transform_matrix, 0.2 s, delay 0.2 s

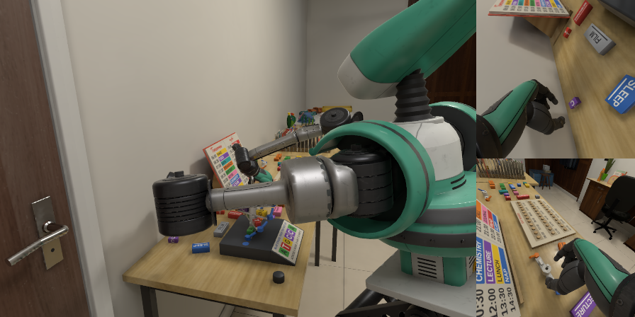R 654 -139 81, 41 -13 -90, -32 -95 -1, 24, tips 15 20 124, 15 75 125, 6 44 74, -10 40 66, -22 39 59. L 669 257 68, 33 32 -89, -70 72 0, 17, tips 15 -24 124, 15 -70 125, 6 -43 74, -10 -40 66, -22 -39 59. Base. Camera -171 680 519, 73 -64 -25, -66 -75 -4
right matrix: 0.852 -0.323 0.412 0.654 -0.294 -0.946 -0.134 -0.139 0.434 -0.007 -0.901 0.081; gripper: 0.024; thumb: 0.015 0.020 0.124; index: 0.015 0.075 0.125; middle: 0.006 0.044 0.074; ring: -0.010 0.040 0.066; little: -0.022 0.039 0.059
left matrix: -0.636 -0.697 0.332 0.669 -0.620 0.717 0.319 0.257 -0.460 -0.003 -0.888 0.068; gripper: 0.017; thumb: 0.015 -0.024 0.124; index: 0.015 -0.070 0.125; middle: 0.006 -0.043 0.074; ring: -0.010 -0.040 0.066; little: -0.022 -0.039 0.059
base: 0.000 0.000 0.000

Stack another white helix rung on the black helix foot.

right matrix: 0.852 -0.323 0.412 0.664 -0.294 -0.946 -0.134 -0.159 0.434 -0.007 -0.901 0.038; ring: -0.010 0.041 0.065; little: -0.021 0.039 0.059
left matrix: -0.636 -0.697 0.332 0.669 -0.620 0.717 0.318 0.257 -0.459 -0.004 -0.888 0.068; index: 0.015 -0.069 0.125; middle: 0.006 -0.044 0.074; ring: -0.010 -0.041 0.065; little: -0.021 -0.039 0.059
